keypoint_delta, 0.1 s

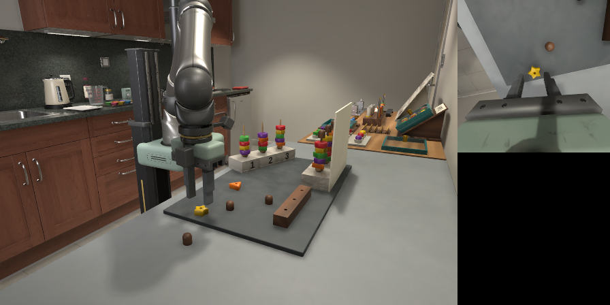R -67 259 566, 0 100 1, 77 0 -64, 42. Base. Camera 314, 0 28 96, 100 2 0

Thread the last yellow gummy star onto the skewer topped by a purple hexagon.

R500508500500500500500500500
